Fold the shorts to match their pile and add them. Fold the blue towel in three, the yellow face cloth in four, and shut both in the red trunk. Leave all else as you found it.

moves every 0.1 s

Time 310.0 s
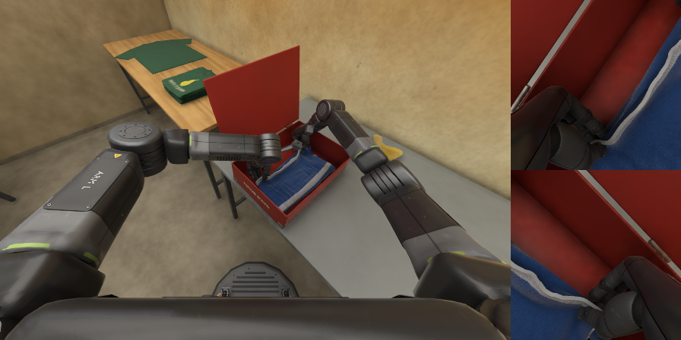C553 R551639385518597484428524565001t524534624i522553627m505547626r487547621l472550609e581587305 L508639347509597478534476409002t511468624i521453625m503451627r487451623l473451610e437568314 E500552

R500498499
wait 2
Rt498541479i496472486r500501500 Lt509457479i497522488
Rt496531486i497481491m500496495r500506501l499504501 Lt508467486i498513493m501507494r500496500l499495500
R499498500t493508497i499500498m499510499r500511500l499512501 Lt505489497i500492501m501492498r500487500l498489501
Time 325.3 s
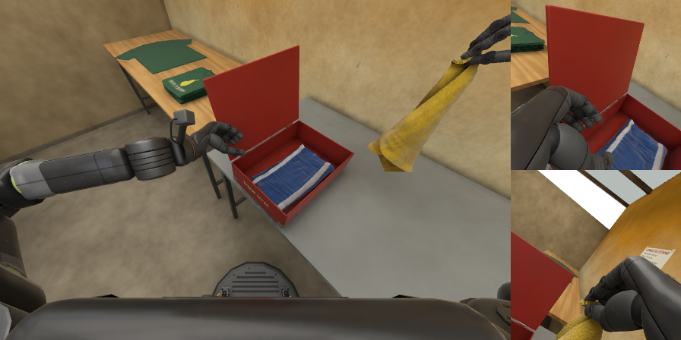C553 R606533344452572550450431552000t516542624i522554627m503552625r487547622l472549609e632570259 L488584337580558517517505402042t515482625i521425626m504425625r487424622l472422609e378565281 E500552

R479475499503499503500 L492496501501498493500
R478475500504499504500 L492496501500498493500
R476476502504500504500 L492497501500498493500
R474477504504500504500 L492497501500498493500
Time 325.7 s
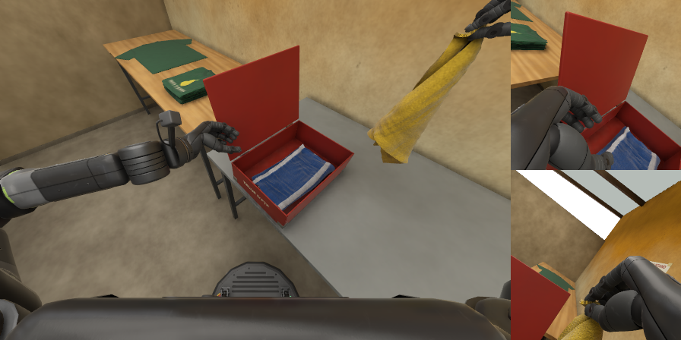C553 R596521345447566553454425547000t516542624i522554627m503552625r487547622l472549609e632568262 L485582337585548520521503402042t515482625i521425626m504425625r487424622l472422609e376567277 E500552

R473477504504499503500 L493497500500498493500
R472478505504499503500 L493496500500497493500
R473480505503500503500 L494496500501498493500
R475482504503500503500 L494497501501498494500
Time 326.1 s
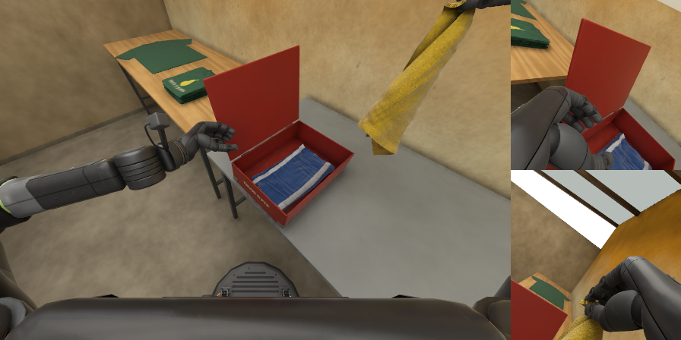C553 R585512347444561556457421543000t516542624i522554627m503552625r487547622l472549609e630566269 L483581338589539523525501403042t515482625i521425626m504425625r487424622l472422609e374569273 E500552

R478484503503499503500 L494498500500498495500
R483488503503499503500 L495498500500499496500
R490492502
hold
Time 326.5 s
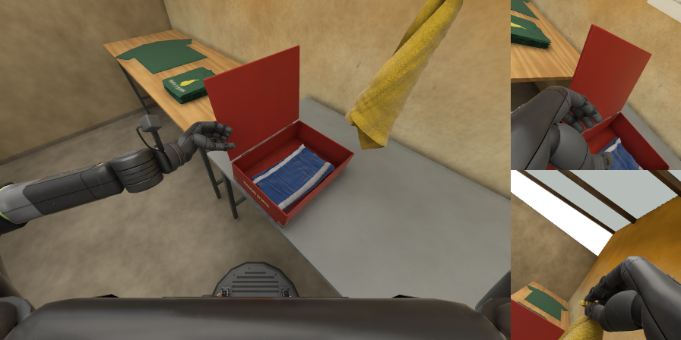C553 R578507348442557557459418540000t516543624i522554627m503552625r487547622l472549609e628565273 L482580338591534525526500403042t515482625i521425626m504425625r487424622l472422609e373570270 E500552

R499499499
hold
hold
hold
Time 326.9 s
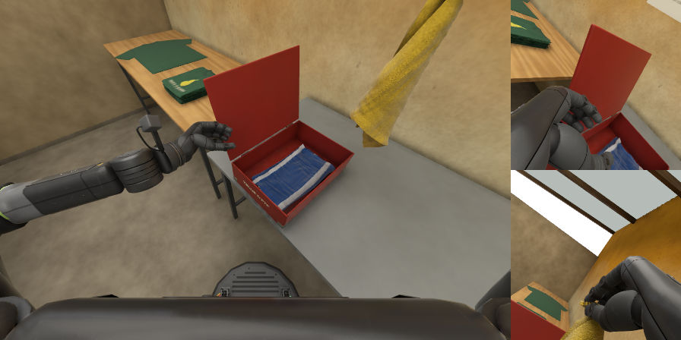C553 R577507348441557558459418540000t516543624i522554627m503552625r487547622l472549609e628565273 L482580338591534525526500403042t515482625i521425626m504425625r487424622l472422609e373570270 E500552

R499499500 L499499500
R499500500
hold
hold
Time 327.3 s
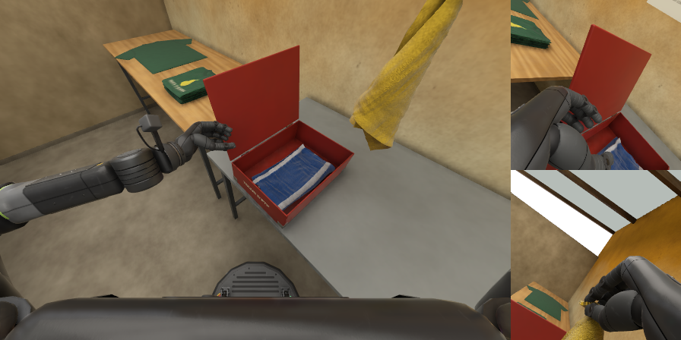C553 R577507348441557558459418540000t516543624i522554627m503552625r487547622l472549609e628565273 L482580338591534524526500403042t515482625i521425626m504425625r487424622l472422609e373570271 E500552

hold
hold
hold
hold
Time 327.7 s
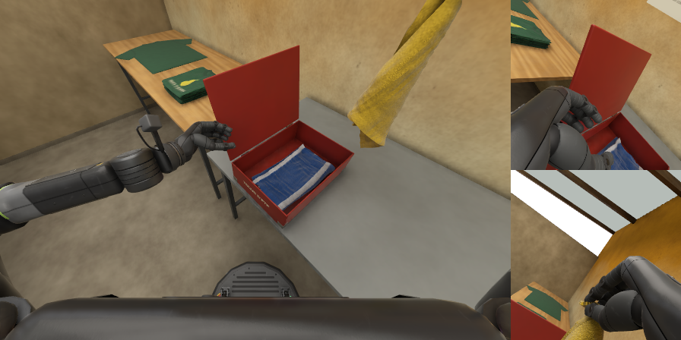C553 R577507348441557558459418540000t516543624i522554627m503552625r487547622l472549609e628565273 L482580338591534525526500403042t515482625i521425626m504425625r487424622l472422609e373570271 E500552

hold
hold
hold
hold
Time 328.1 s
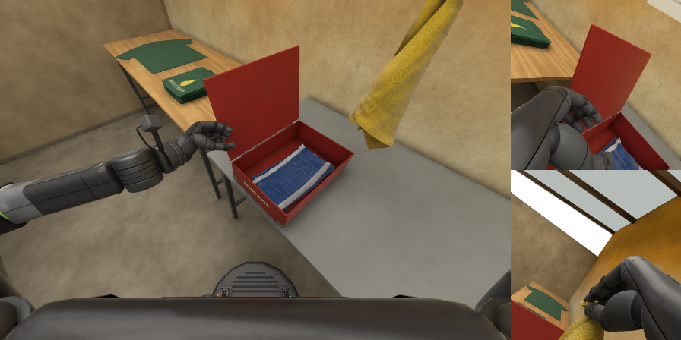C553 R577507348441557558459418540000t516543624i522554627m503552625r487547622l472549609e628565273 L482580338591534525526500403042t515482625i521425626m504425625r487424622l472422609e373570271 E500552

hold
hold
hold
hold
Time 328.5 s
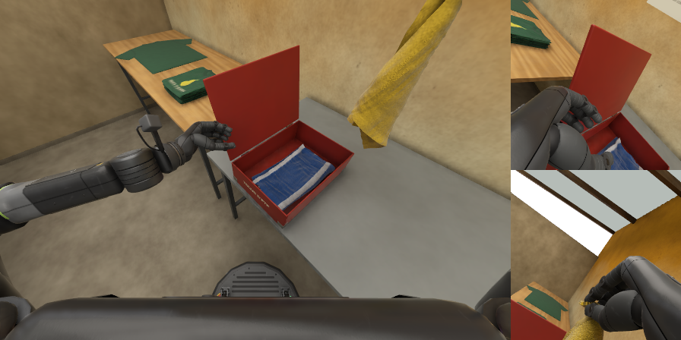C553 R577507348441557558459418540000t516543624i522554627m503552625r487547622l472549609e628565273 L482580338591534525526500403042t515482625i521425626m504425625r487424622l472422609e373570271 E500552

hold
hold
hold
hold
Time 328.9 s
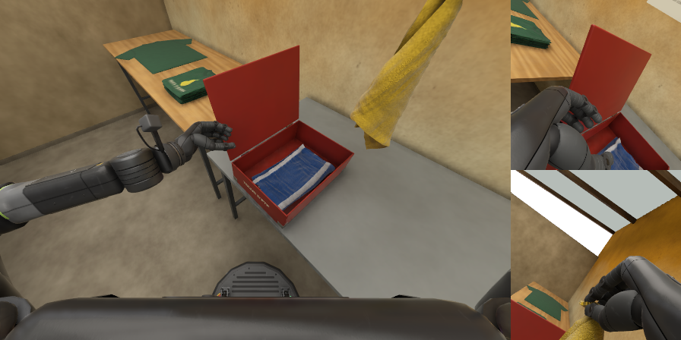C553 R577507348441557558459418540000t516543624i522554627m503552625r487547622l472549609e628565273 L482580338591534525526500403042t515482625i521425626m504425625r487424622l472422609e373570271 E500552

hold
hold
hold
hold
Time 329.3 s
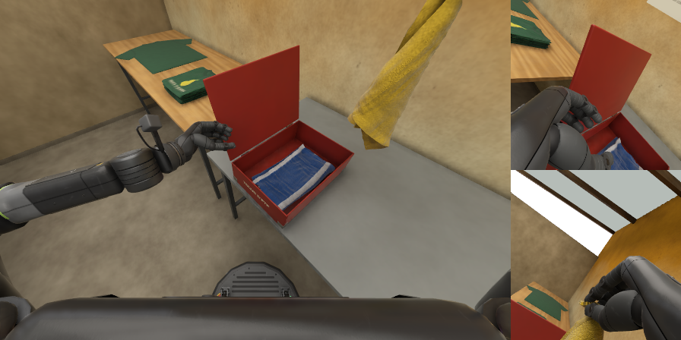C553 R577507348441557558459418540000t516543624i522554627m503552625r487547622l472549609e628565273 L482580338591534525526500403042t515482625i521425626m504425625r487424622l472422609e373570271 E500552

hold
hold
hold
hold
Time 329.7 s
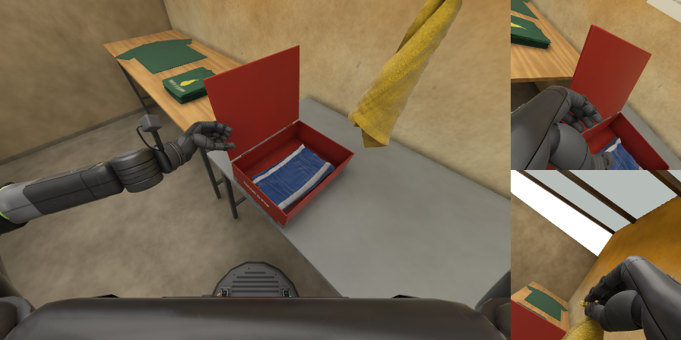C553 R577507348441557558459418540000t516543624i522554627m503552625r487547622l472549609e628565273 L482580338591534525526500403042t515482625i521425626m504425625r487424622l472422609e373570271 E500552

hold
hold
hold
hold
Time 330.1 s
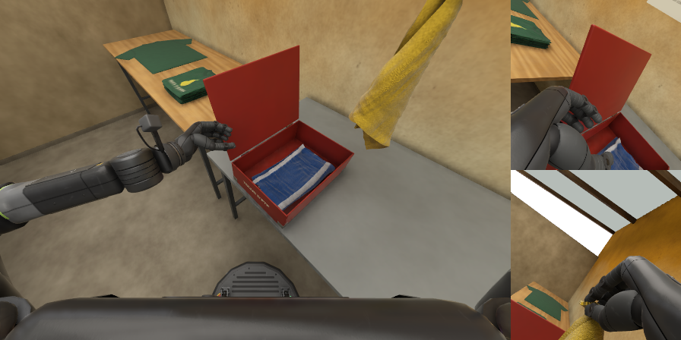C553 R577507348441557558459418540000t516543624i522554627m503552625r487547622l472549609e628565273 L482580338591534525526500403042t515482625i521425626m504425625r487424622l472422609e373570271 E500552

hold
hold
hold
hold
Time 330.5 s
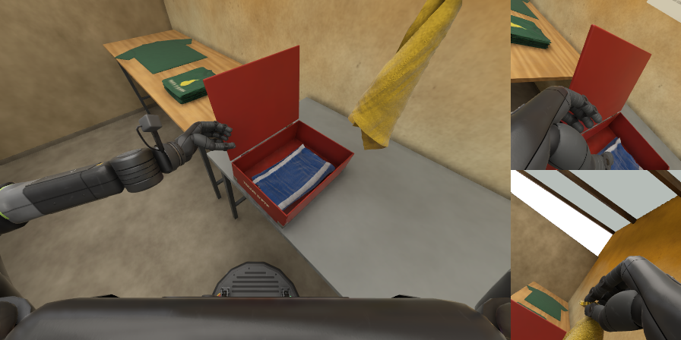C553 R577507348441557558459418540000t516543624i522554627m503552625r487547622l472549609e628565273 L482580338591534525526500403042t515482625i521425626m504425625r487424622l472422609e373570271 E500552

hold
hold
hold
hold
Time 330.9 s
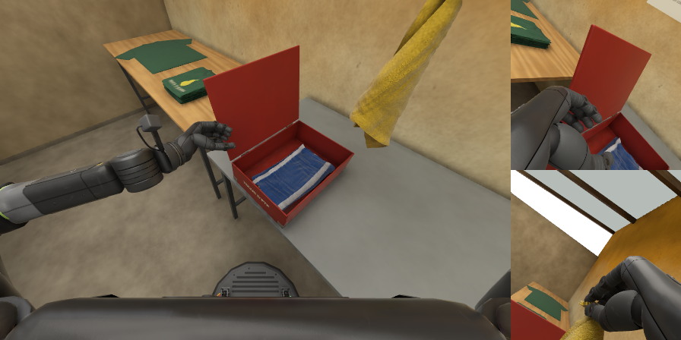C553 R577507348441557558459418540000t516543624i522554627m503552625r487547622l472549609e628565273 L482580338591534525526500403042t515482625i521425626m504425625r487424622l472422609e373570271 E500552

hold
hold
hold
hold
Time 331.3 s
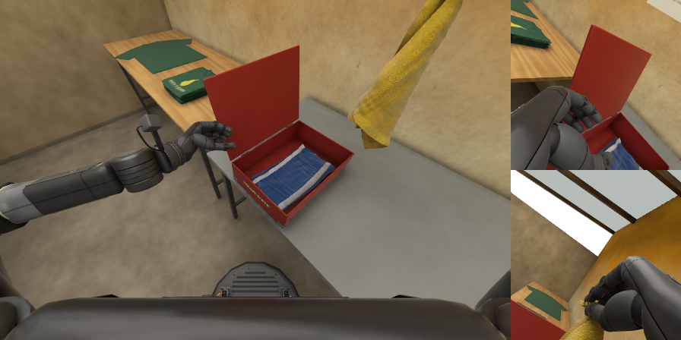C553 R577507348441557558459418540000t516543624i522554627m503552625r487547622l472549609e628565273 L482580338591534525526500403042t515482625i521425626m504425625r487424622l472422609e373570271 E500552

hold
hold
hold
hold
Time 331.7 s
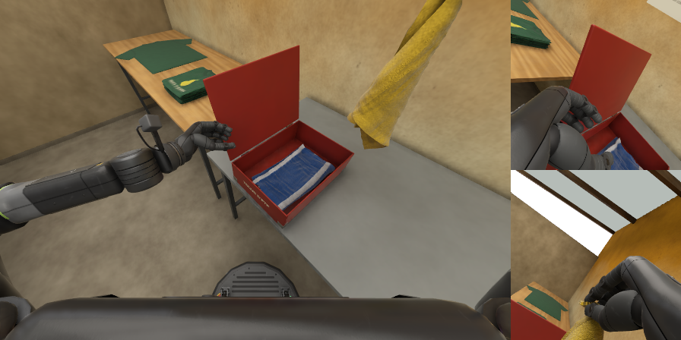C553 R577507348441557558459418540000t516543624i522554627m503552625r487547622l472549609e628565273 L482580338591534525526500403042t515482625i521425626m504425625r487424622l472422609e373570271 E500552

B500499498
B499497491
B498493480
B496490469
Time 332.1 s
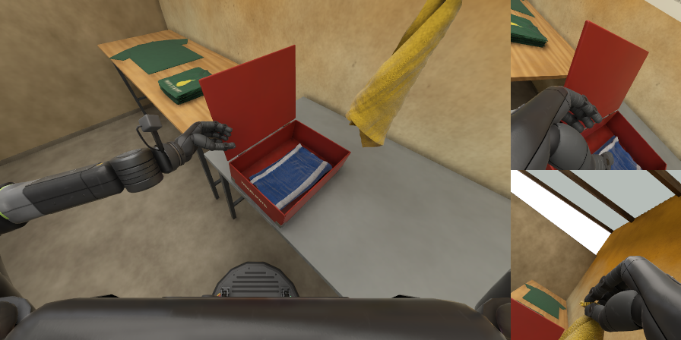C553 R577507348442557557459418540000t516543624i522554627m502552625r487547622l472549609e629565273 L482580338591534524526500403042t515482625i521425626m504425625r487424622l472422609e374570270 E500552

B495486458
B493483449
B492480441
B491478434
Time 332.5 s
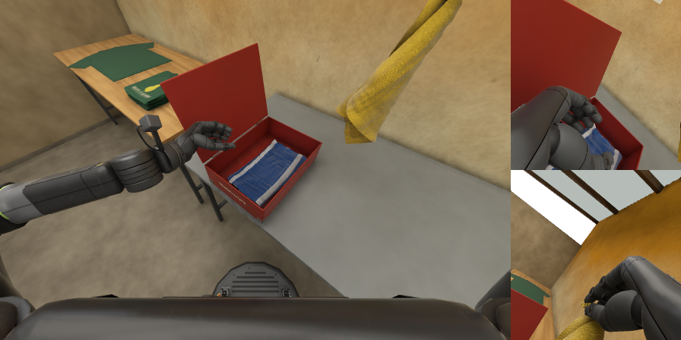C553 R577507348441557557459418540000t516543624i521555627m502552625r487547622l472549609e628565273 L482580338591534524526500403042t515482625i521425626m504425625r487424622l472422609e374570270 E500552

B491476427
B490474422
B489473420
L500499499 B489473420
